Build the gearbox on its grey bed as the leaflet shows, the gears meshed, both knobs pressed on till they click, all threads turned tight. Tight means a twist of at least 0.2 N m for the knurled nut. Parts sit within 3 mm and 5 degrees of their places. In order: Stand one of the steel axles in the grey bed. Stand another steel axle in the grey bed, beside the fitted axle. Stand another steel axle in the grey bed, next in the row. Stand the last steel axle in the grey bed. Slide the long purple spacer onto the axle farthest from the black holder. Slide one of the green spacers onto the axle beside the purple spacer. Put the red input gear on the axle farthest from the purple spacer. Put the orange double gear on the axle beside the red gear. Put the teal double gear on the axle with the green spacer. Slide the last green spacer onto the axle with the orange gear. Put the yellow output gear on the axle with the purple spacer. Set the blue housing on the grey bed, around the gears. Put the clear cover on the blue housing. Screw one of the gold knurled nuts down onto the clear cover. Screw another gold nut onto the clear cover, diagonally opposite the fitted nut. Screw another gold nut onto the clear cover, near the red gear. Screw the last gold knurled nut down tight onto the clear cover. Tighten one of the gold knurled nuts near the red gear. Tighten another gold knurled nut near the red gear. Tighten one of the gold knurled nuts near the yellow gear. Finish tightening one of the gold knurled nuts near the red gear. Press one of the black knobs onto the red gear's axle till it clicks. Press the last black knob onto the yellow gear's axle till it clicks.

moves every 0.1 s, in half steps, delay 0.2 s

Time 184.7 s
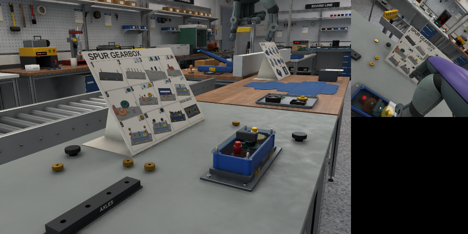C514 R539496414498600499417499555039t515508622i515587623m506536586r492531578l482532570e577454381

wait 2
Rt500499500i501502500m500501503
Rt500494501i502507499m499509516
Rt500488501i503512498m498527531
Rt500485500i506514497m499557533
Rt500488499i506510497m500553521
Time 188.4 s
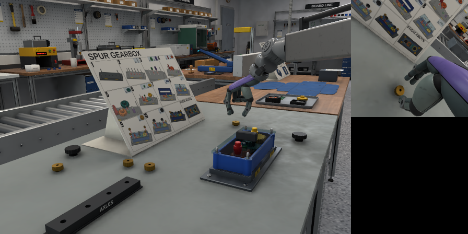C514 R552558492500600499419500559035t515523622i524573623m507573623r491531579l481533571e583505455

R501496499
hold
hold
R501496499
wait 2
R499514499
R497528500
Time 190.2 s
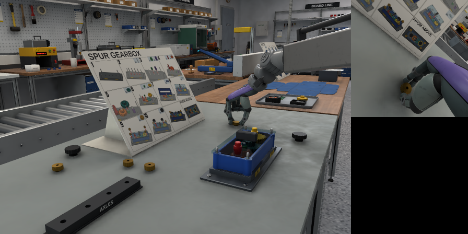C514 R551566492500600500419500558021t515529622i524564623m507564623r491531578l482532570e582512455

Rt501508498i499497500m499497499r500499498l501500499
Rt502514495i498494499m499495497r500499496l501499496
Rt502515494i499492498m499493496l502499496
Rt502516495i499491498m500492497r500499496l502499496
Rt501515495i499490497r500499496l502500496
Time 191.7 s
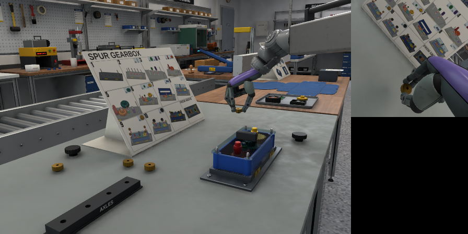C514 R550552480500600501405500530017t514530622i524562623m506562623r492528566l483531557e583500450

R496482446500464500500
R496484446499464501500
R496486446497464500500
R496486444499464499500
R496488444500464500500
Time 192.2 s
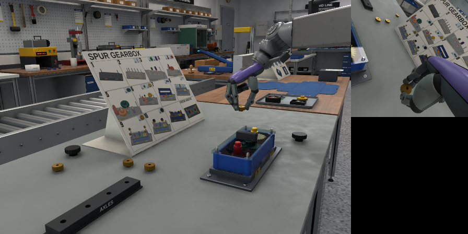C514 R548547465500600501400500498017t515530622i524562623m506562623r492528565l483531557e583495446

R496490441499464501500
R494494439497464500500
R494496437499466499500
R495500435499466499500
R497504436499468499500
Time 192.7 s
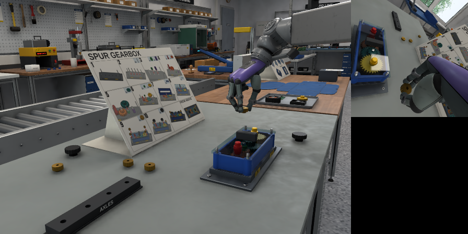C514 R547545450500600500406500466017t515530622i524562623m506562623r492528565l483531557e579493439

R496512449497476500500
R496518466499478501500
R500514483500452500500
R500504494499424499500
R500498500499410499500
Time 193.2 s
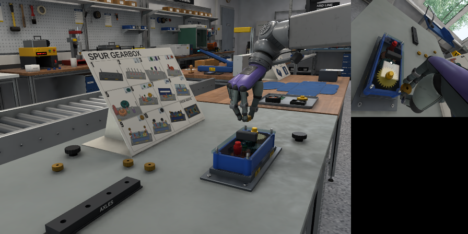C514 R545548437500600500419500442017t515530622i524562623m506562623r492528565l483531557e575495432

R501496501499412499500
R500496500499444499500
hold
R503498500500496500500
hold
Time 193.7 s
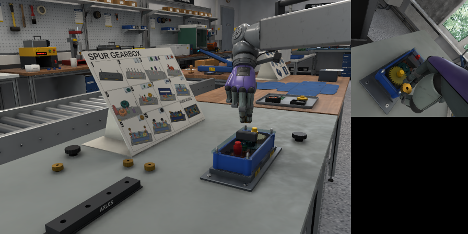C514 R545548437500600500470500405017t515530622i524562623m506562623r492528565l483531557e560496442

R501498499
hold
hold
hold
R501500499
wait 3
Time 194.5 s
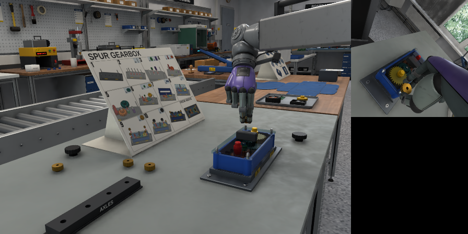C514 R545548437500600500471500404017t515530622i524562623m506562623r492528565l483531557e560496442

R503504500
R503510500
R503512500
R503508500
R501504499
Rt501515495i499493498m500491496r500501498l501500500
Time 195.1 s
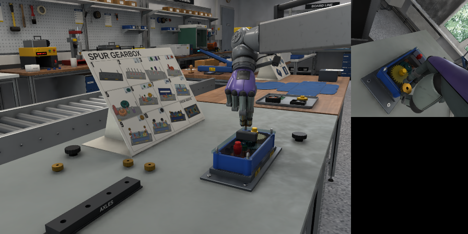C514 R545551437500600500471500404016t515531622i524561623m506562623r492528565l483531557e560498442

hold
hold
R503500500500544500500t502517494i498492498
R503500500500588500500
R504498498500606500500
R503500500501608501500
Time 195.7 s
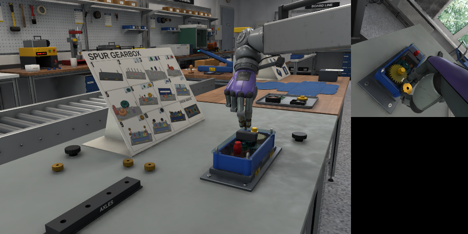C514 R545551437500600500451500413016t514531622i524562623m507562623r492529565l483531556e563499441

R503500500501608501500
R504498498501606501500
R504500498501608501500
R503500500503608500500
R503498500503608500500
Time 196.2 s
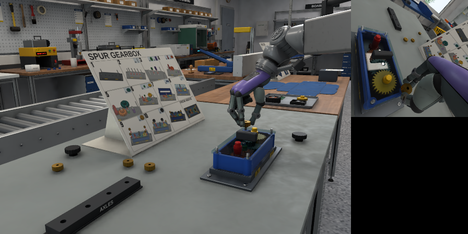C514 R545551437500600499400500493016t514531621i524562623m507563623r492529565l483531556e580498422

R504498498503606500500
R504500498503606500500
R501500499503602500500
R501498499503602500500
R501498499501602499500
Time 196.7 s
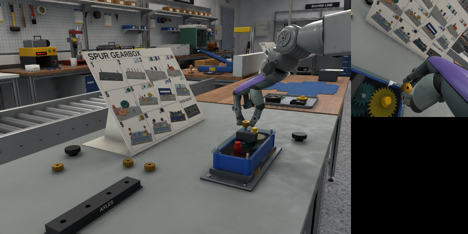C514 R545551437500600499438501579016t515532621i524563623m507563623r492529565l483531556e577498398

R503500500501604499500
R503500500501606499500
R503498500501610499500
R503498500500610497500
R503498500500608497500
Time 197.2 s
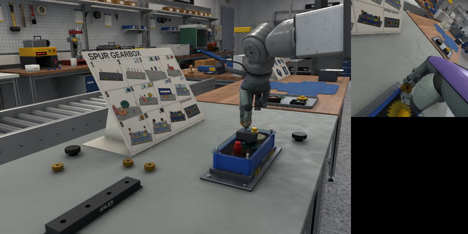C514 R545551437499600499528501596016t515531621i524563623m507563623r492529565l483531556e559498389

R503498500500608497500
R503498500500608497500
R503498500497606497500
R503498500497608500500
R503498500497604500500t502514495i499492498m499492497
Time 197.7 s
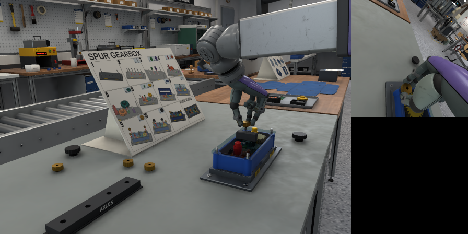C514 R545551437499600501596500529016t515531622i524562623m507562623r492529565l483531556e537498403

R503500500497566497500t501506498i499497499m500497499r500500499
R503500500499512499500t501500500i500501500m501500500r500500501
R503500500499458501500t501500500m500501500r499500500
R503500500499418501500t501500500i500501500m500501500r500500499
R503500500500398500500t500499500i500501501m500501500r500500499
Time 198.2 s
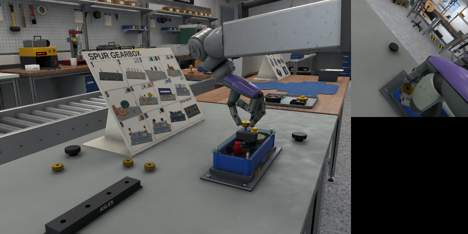C514 R545551437500600500598500478019t515529622i524563623m507563623r492529565l484531556e532499420

R503498497501394499500t499498499i500503500m500502499
R503498497501392499500t499496499i500506500m500505499r500500502l500500502
R503498497501392501500t499496500i500505500m500505500r499501505l499500505
R501498499501394501500t500498501r499501505l499501510
R501498499503394503500t500500501l499500506
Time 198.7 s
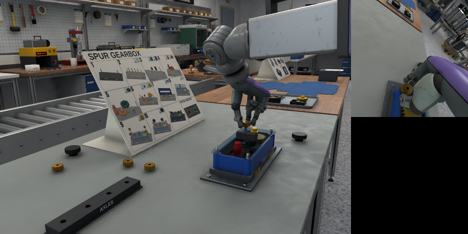C514 R545552437501600499576500565027t515526621i524567624m507567622r492529566l483531557e540499399

R501498499502394504500r500501503l500500504
R504496498500394503500r500501503l500500505
R503496500501396501500r500501503
R503498500502398504500r500501503l500500504
R503498500502398504500r500501503l500501502
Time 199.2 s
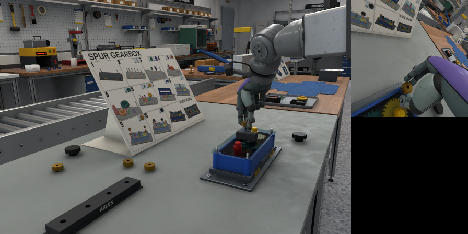C514 R545552437502600499487502599030t515525622i524569623m507569623r492530574l482531566e563498389

R503498503500396503500l500501502
R501498501499394504500
R501496501499394504500l500501502
R501496501497392503500
R499496501497392503500
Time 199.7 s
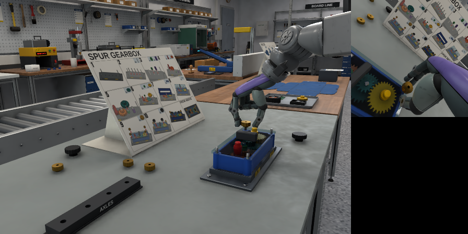C514 R546552437501600500411501546030t515525622i524570623m507569623r492532577l482532570e580498402

R499498501497392503500
R500498500497394500500
R501498501497394500500l501500500
R501496501497392500500t500502500i500498500
R500496500496392499500t500505500i500494500m500496500
